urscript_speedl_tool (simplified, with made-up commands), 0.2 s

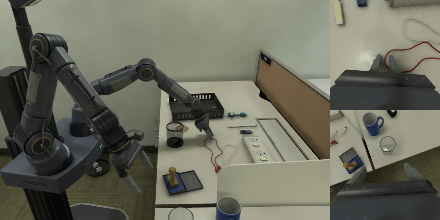R -88 573 643, 48 87 -14, -28 0 -96, 110. L 238 781 1201, 48 87 -11, -23 0 -97, 25. Camera 796, -1 45 89, 100 3 0

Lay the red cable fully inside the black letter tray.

right: speedl(in_tool([-0.001, 0.000, -0.001, 0.00, 0.00, 0.00]), a=5)
right: rq_move(0)
left: speedl(in_tool([-0.001, 0.002, 0.002, 0.00, 0.00, 0.00]), a=5)
left: rq_move(197)
